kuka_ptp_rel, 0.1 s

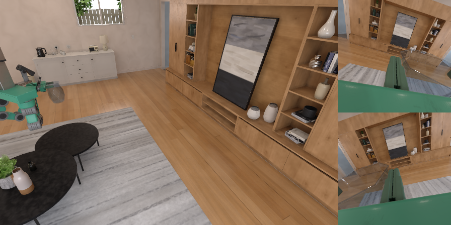R joints -53 -16 78 76 -58 -112 79, 420 -77 1170, 75 -66 4, -66 -75 1, 0. L joints -9 -19 63 103 53 -71 3, 513 42 1164, 80 -60 2, -60 -80 1, 0. Torso joints 128. Base. Camera -932 -2137 2021, 79 35 -50, 40 -92 0

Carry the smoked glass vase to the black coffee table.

R: PTP_REL {A1 0.11, A2 -1.54, A3 -0.11, A4 1.25, A5 0.32, A6 1.23, A7 -0.19}
R: GRIP(0.5)
L: PTP_REL {A1 -0.68, A2 -1.33, A3 -0.52, A4 1.38, A5 -2.62, A6 1.30, A7 0.39}
L: GRIP(0.1)
